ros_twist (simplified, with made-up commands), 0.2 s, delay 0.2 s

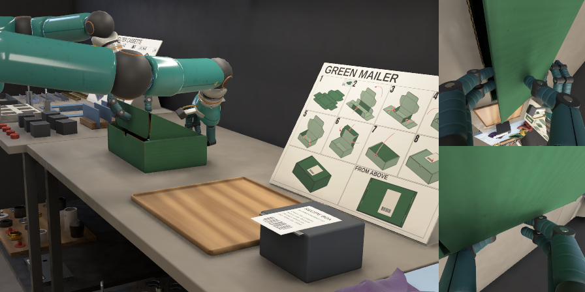R 661 -31 54, 14 61 -78, -10 79 60, 27, tips 0 -23 146, 12 22 146, -12 22 146. L 518 32 127, 28 -34 -90, 95 -2 30, 44, tips 0 27 145, 12 -35 146, -12 -33 146. Base. Camera -77 -1351 385, 50 83 -23, 86 -52 1

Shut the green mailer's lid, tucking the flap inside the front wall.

right_twist: {linear: {x: 0.000, y: 0.000, z: 0.000}, angular: {x: 0.00, y: 0.00, z: 0.00}}
right_gripper: {position: 0.029}
right_thumb: {thumb_x: 0.000, thumb_y: 0.000, thumb_z: 0.000}
right_index: {index_x: 0.000, index_y: 0.000, index_z: 0.000}
right_middle: {middle_x: 0.000, middle_y: 0.000, middle_z: 0.000}
left_twist: {linear: {x: -0.004, y: 0.001, z: -0.015}, angular: {x: -0.03, y: -0.08, z: 0.03}}
left_gripper: {position: 0.024}
left_thumb: {thumb_x: 0.000, thumb_y: -0.027, thumb_z: -0.004}
left_index: {index_x: 0.000, index_y: 0.023, index_z: -0.004}
left_middle: {middle_x: 0.000, middle_y: 0.022, middle_z: -0.001}
cmd_vel: {linear: {x: 0.000, y: 0.000}, angular: {z: 0.00}}
